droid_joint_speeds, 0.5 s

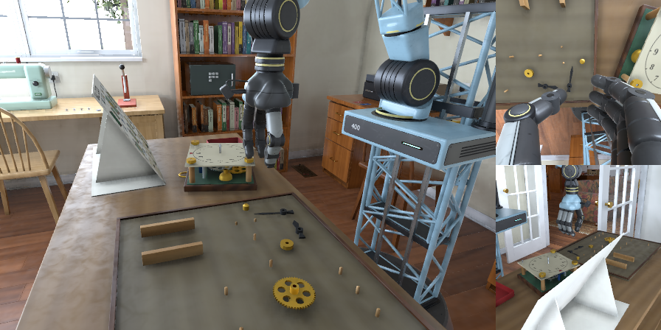R joints 9 19 21 120 -9 43 121, 574 85 155, 0 1 -100, -23 -97 -1, 37, tips 0 -32 176, 30 29 178, 0 29 178, -30 28 178. Torso joints 475. Base. Camera 912 663 396, -42 -83 -38, -89 45 2

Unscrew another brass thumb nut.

[0.05, -0.09, -0.42, 0.13, 0.19, -0.09, 1.04, 0.75, 0.000, 0.000, 0.000, 0.000, 0.000, 0.000, 0.000, 0.000, 0.000, 0.000, 0.000, 0.000, 0.000, 0.000, 0.000, 0.000]
